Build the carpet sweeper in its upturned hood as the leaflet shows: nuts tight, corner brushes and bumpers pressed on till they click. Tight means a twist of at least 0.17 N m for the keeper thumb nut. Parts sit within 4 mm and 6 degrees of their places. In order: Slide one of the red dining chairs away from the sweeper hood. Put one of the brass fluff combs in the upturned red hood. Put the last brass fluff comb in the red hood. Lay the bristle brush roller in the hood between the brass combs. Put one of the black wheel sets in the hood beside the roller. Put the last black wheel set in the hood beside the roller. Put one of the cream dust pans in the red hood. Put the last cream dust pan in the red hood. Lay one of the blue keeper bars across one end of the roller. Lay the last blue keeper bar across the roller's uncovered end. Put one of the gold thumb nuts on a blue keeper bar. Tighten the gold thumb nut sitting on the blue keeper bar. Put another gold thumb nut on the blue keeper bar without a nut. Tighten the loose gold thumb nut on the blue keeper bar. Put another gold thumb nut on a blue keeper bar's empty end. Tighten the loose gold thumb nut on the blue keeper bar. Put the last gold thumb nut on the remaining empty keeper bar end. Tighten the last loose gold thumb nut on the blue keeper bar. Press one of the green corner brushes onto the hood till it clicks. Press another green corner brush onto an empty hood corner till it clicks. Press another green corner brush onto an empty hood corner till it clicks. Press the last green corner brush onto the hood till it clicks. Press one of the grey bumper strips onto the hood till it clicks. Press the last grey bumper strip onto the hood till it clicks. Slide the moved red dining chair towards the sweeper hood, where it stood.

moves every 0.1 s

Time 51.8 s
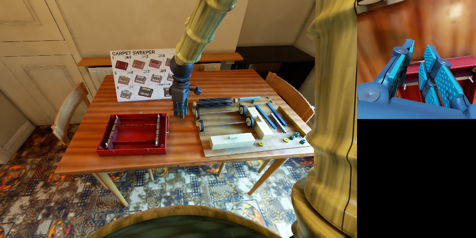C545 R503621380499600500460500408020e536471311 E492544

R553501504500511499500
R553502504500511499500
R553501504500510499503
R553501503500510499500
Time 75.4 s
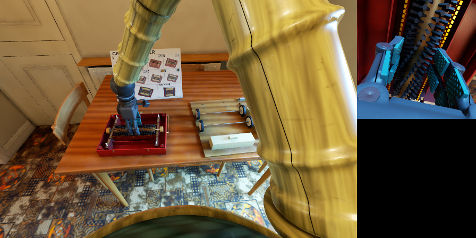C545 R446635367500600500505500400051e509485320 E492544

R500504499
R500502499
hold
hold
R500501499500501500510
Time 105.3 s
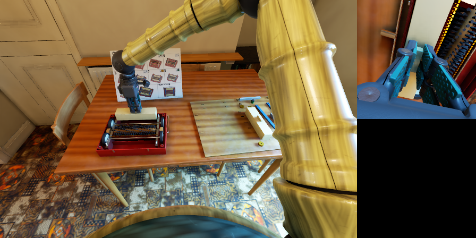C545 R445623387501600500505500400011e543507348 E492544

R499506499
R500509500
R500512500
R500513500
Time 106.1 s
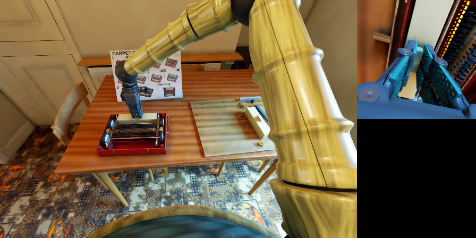C545 R445633386501600500506500400011e541511351 E492544

R500508500
R500505500
R500504500
hold
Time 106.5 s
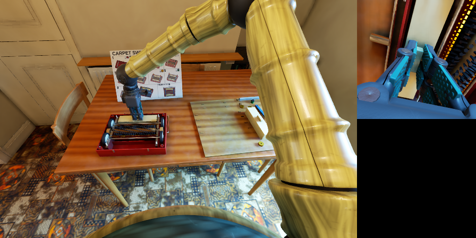C545 R445636387501600500506500400011e540512352 E492544

R499501500500500500500
hold
hold
R500500500
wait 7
R500500500500500500511
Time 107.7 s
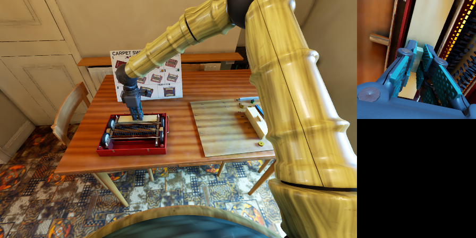C545 R445636387501600500506500400011e540513352 E492544

hold
hold
hold
R500498500
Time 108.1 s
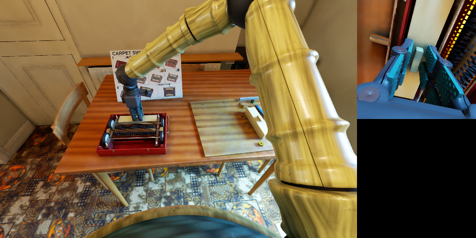C545 R445636387501600500506500400023e540513352 E492544

R500492499
R500484499500501500500
R502474499500504500500
R508469500500507500503
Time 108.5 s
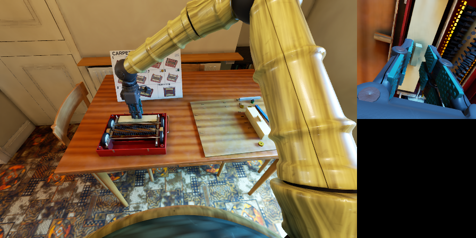C545 R445629386501600500503500400022e541509349 E492544

R523472499500512500500e523480488
R538480499500515500500e533481488
R547488499499514500500
R551494499499513500504
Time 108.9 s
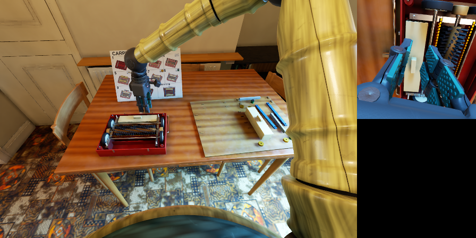C545 R460620386501600500483500401026e554500344 E492544

R552498499500513500500
R553499498500513500500e538489487
R553499498499513499500e538491487
R553500499499514499504e535491485
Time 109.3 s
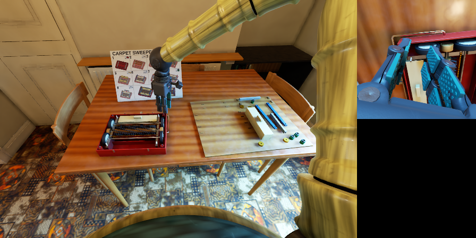C545 R483619386500600500464500407030e571494338 E492544

R552500499500514499500e535491483
R552499499500513499500
R552499499500514500500
R552499499500514500504e534494481
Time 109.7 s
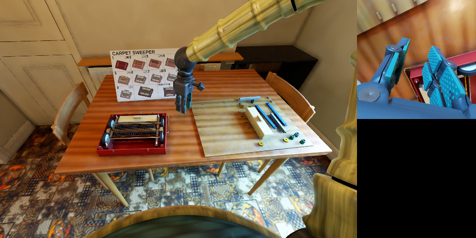C545 R507619386500600500445500417033e587491330 E492544

R552499499500513499500e533496481
R552499499499513499500e532497480
R552499499499514499500e531498479
R552499499500514499504e530498479
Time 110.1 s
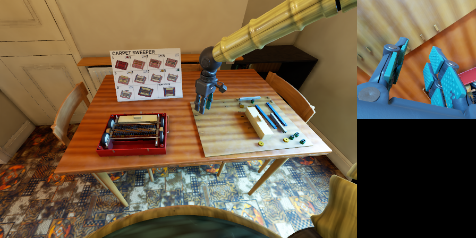C545 R530618386500600500428500430037e603489321 E492544

R552499499500514499500e529498478
R552499499500514499500e527499478
R552499500500513499500e527500478
R553499500500513499504e526501478
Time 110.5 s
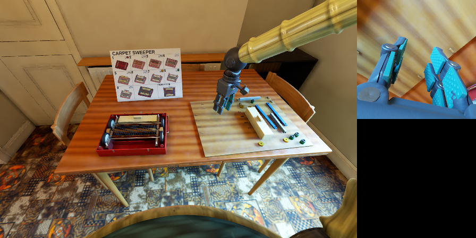C545 R553618386500600500415500447041e617490311 E492544

R553499499500514499500e524502477
R552499499500514499500e522502478
R552499500500514499500e521502479
R553499500500513499503e520503479
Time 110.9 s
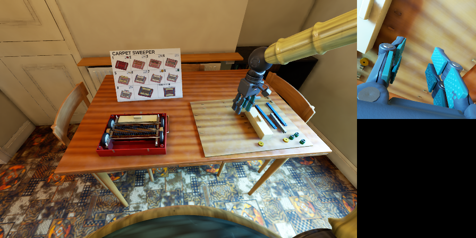C545 R577618385499600500406500466046e629491301 E492544

R553500500500512499500e520505480
R550501499499511499500e518506482
R542504500499511499500e512504488
R532506500500510499500e506502493
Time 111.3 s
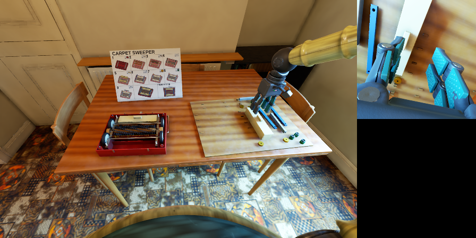C545 R598619385499600500401499483049e637494293 E492544

R519508500500506499500e502501499
R508507501500503499500e500501503
R502504501e498500503
Re498499501
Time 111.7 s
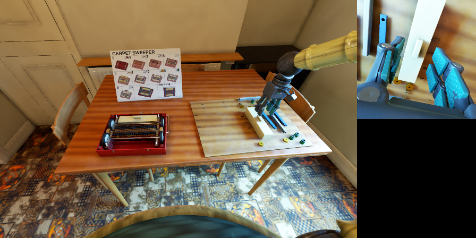C545 R603622385499600500401499490049e638495293 E492544

hold
hold
hold
R498505500500500499485
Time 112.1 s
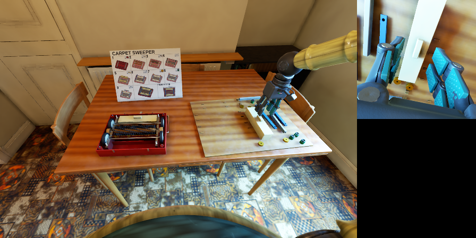C545 R603622385500600500401500490049e638495293 E492544

R498511500500500499475
R498515500
R499516500e502507508
R499516500e502508508
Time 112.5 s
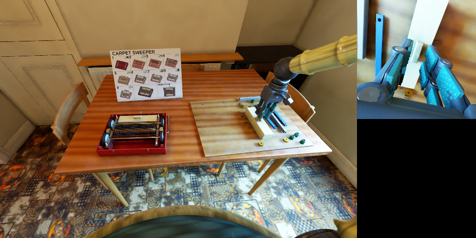C545 R603628385501600500401501489024e637497297 E492544

R499515500e501506508
R499512500501500500500
R499509499
R500505499
